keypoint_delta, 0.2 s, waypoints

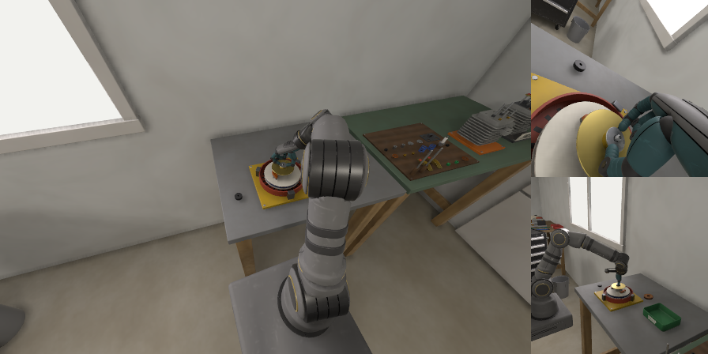R 65 503 502, 0 100 0, -96 0 26, 12, tips 14 22 91, 14 56 92, 5 37 55. Base. Camera 592, 0 75 66, 100 0 0

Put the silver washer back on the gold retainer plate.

R500499500504500498495500501t500499500i500501500m500500500 B500500500
